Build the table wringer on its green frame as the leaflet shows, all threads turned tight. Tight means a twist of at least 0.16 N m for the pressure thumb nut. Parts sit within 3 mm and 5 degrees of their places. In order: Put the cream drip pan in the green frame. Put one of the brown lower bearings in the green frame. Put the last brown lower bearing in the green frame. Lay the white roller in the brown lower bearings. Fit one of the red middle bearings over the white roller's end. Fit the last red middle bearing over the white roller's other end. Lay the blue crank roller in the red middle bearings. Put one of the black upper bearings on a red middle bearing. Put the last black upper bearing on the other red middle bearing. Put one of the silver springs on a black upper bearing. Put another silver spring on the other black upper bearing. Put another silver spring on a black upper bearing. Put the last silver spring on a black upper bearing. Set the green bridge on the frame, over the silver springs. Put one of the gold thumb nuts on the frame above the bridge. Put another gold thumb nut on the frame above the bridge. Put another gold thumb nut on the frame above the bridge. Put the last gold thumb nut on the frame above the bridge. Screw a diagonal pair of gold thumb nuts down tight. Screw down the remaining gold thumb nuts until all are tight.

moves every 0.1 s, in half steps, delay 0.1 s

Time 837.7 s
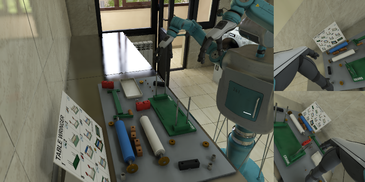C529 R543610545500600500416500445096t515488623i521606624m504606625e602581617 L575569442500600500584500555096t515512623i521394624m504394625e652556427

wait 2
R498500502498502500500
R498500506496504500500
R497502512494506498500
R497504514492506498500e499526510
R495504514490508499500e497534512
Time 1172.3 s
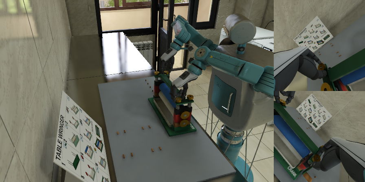C529 R544623527500600500409500460014t515526624i515567625m506543573e576572610 L548623451500600500591500541014t515473625i515432625m507457574e615578402

R500500498500504500500t502522493m500500497 L500500500502504500500t501484495i502515495m500500497
R500500500500518500500i503478493m500500497 L500500500502518500500t501483495i502516495m500500497
R500500500500538500500m500500497 L500500500500538500500m500500497
R500500500500564498500m500500497e499456444 L500500500500564500500t500490498i501509498m500500497e528526467
R500500500500584498500 L500500500500584500500m500500497
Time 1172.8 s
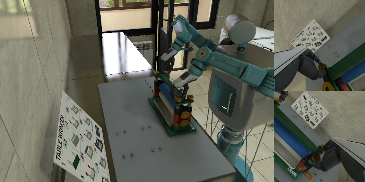C529 R544623527500600500404500473012t515527624i515565625m506543568e575570607 L549623451500600500596500528011t515471624i515433625m507457569e617580399

R500500498500592500500t502522493m500500497 L500500500500592500500t501490498m500500497
R500500498500594500500e501458404 L500500500500594500500m500500497
R500500500500594500500 L500500500500596500500t501488497i502511498m500500497
R500500500502594500500m500501498 L498500498500596500500t501486496i502512497m500499498
R500500500502594500500 L498500500500594500500t501484495i502514496m500499498e468528510
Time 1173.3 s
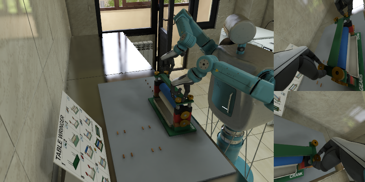C529 R544623527500600499414500551012t514528624i515565625m506543565e575558585 L549623451500600500586500449012t515472624i515433625m507457565e622590391

R500500500500590500500 L498500502500590500500t501482494i503516495m500499499
R500500500500570500500 L500500502500572500500t501479493i503518494
R500500500500546500500 L500500502500548500500t501477492i503520493
R500500500500524500500 L500500502500524500500t501476492
hold
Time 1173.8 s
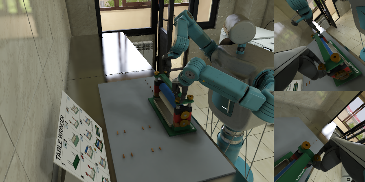C529 R544623527500600500467500594012t515528624i515566625m506544563e573558569 L549623451500600501534500406012t516472624i515434625m507455563e613597395

L500500502498502500500
hold
Rt502515496i503484495 Lt501483495i503514496
R500500500498498500500t501505499i501495499e506494500 L498498500498498500500t500495499i501504499
R500500500498492500500t500499500i500501500 L498498500498492500500t500501500i500499500
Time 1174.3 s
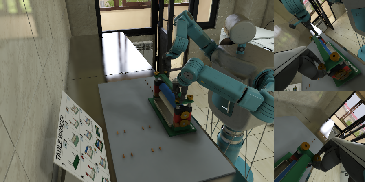C529 R544623527500600500470500595012t515527624i515566625m506544563e573558569 L549623451500600501530501405012t516472624i515434625m507455563e612597395

R500500500500478500500t500499500i500501500 L498500500498478500500t500501500i499499500
R498500500500462500500t500498500i500501500 L500500500498462500500t500501500i500498500e527486485
R498500500500438500500t500498500i500502500 L502500500498438500500t500502500i500498500
R500498500500418500500t500497500i500503500 L502500500500418500500i500498500
R502498500500408500500m500499503 L500500502500410500500t500503500m500501502
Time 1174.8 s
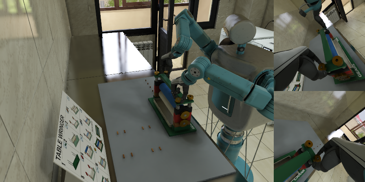C529 R544623527500600500438500578017t515525624i515569625m506544563e574557574 L548623450500600499562499422017t516475625i515432625m507455563e617594393

R500500500500406500500m500500506e504514584 L500500502500408500500t499502500i500499500m500501506e524460501
R500502502500408500500m500500506 L500500500500406500500
R500500502500408500500m500500506 L500498500502406500500i500499500m500500506
R500500500500408500500m500500502e503544594 L498498502502406500500m499500505
R500500500498412500500t500503500i500496500m500500505 L498500500500412500500t500496500i500502501m499500505
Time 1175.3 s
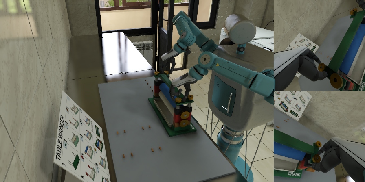C529 R544623527500600500400500504019t515523624i515571625m506543570e575563596 L549623450501600500600499495019t515477625i515430625m507457570e622585393

R500500502500430500500t500505500i500495500 L500500500500430502500t500494500i500504501
R498500502500454500500i500494500m500500503 L500500500500452502500i500505500e481474529
R500500498500476500500t500504500i500495500 L500500500500476500500t500499500i500503500
Rt501504499i501494498 L500500500t500491497i501510497m500500499
Rt501513497i502486496m500500497 Lt502482494i503518494m500500497
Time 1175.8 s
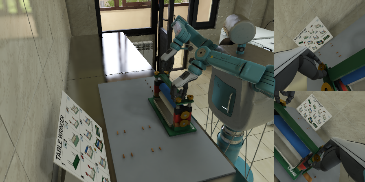C529 R544623527500600500409500459014t515526624i515566626m506543574e575573610 L548623451500600500592500540014t515474625i515433626m506457574e616577401

Rt502522493i503479492 Lt502477492i503523491
R500500500500504500500t502522492i503479492m500500497 L500500500500504500500i503521492m500500497
R500500500500518500500t503523492i504478492m500500497 L500500500500518500500t502477493i504521493m500500497
R500498500500538500500m500500497e500470468 L500498500500538500500m500500497
R500500500500564498500m500500497 L500500500500564500500m500500497
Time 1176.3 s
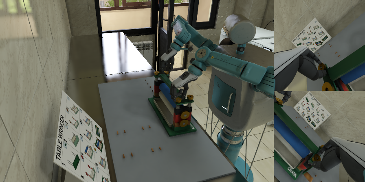C529 R544623527500600500405500467011t515528624i516565625m506544570e575572609 L548623451500600500595500532011t515472624i516435625m506457569e617578401

R500500500500584498500t503523493m500500497 L500500500500584500500
R500500498500594500500e499448406 L500500500502592500500m500500497
R500500498502594500500m500500497 L500500500500594500500
R500498500502594500500 L500500500500594500500t504478493i501522492m500500497
R500500500500596500500t505523493m500500497e499478410 L498500500500596500500e484530499
